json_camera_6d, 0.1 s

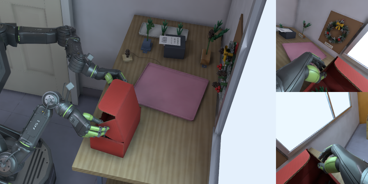R -130 132 1384, 83 22 52, 25 69 -68, 4, tips 15 40 125, 24 61 126, 6 57 125, -10 40 66, -21 39 60. L -66 -4 1530, 53 84 -14, -78 41 -47, 6, tips 15 -36 125, 24 -59 126, 7 -56 126, -10 -40 66, -22 -39 59. Base. Camera 2051, 5 -71 -70
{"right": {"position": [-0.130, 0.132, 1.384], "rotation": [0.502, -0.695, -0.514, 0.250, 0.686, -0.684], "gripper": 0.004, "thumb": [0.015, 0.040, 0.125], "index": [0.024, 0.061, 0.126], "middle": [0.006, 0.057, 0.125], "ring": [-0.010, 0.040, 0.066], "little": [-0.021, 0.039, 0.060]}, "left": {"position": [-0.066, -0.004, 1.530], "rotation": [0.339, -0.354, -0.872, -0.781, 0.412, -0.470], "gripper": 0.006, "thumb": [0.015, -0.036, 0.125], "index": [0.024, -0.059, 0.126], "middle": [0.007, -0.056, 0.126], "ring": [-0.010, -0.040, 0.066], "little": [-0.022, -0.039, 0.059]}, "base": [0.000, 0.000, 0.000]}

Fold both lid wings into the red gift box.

{"right": {"position": [-0.130, 0.133, 1.385], "rotation": [0.502, -0.695, -0.514, 0.250, 0.686, -0.684], "gripper": 0.000, "thumb": [0.015, 0.048, 0.121], "index": [0.023, 0.056, 0.124], "middle": [0.005, 0.051, 0.123], "ring": [-0.010, 0.040, 0.064], "little": [-0.021, 0.039, 0.058]}, "left": {"position": [-0.066, -0.004, 1.530], "rotation": [0.339, -0.354, -0.872, -0.782, 0.410, -0.470], "gripper": 0.000, "thumb": [0.016, -0.051, 0.119], "index": [0.022, -0.049, 0.123], "middle": [0.006, -0.045, 0.121], "ring": [-0.010, -0.040, 0.063], "little": [-0.021, -0.039, 0.056]}, "base": [0.000, 0.000, 0.000]}
